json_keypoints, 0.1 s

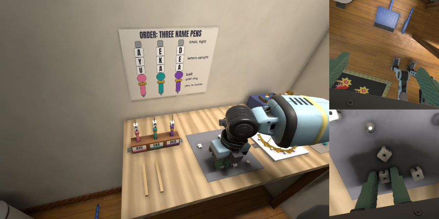R 414 -308 18, -1 0 -100, -10 -99 0, 21. L 489 381 245, 0 0 -100, 0 -100 0, 110. Base. Head -18 36. Camera 222 -27 465, 77 -25 -59, -31 -95 0
{"right": {"points": [414.8, -308.2, 138.0, 415.9, -287.7, 18.0, 411.8, -328.8, 18.1]}, "left": {"points": [488.7, 381.4, 365.5, 488.9, 316.3, 245.5, 488.9, 446.3, 245.5]}, "base": [0.0, 0.0, 0.000], "head": [-0.315, 0.630]}

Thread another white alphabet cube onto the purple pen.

{"right": {"points": [414.9, -308.3, 138.0, 415.0, -298.2, 18.0, 412.9, -318.4, 18.0]}, "left": {"points": [488.7, 381.3, 365.4, 488.9, 316.3, 245.4, 488.9, 446.3, 245.4]}}
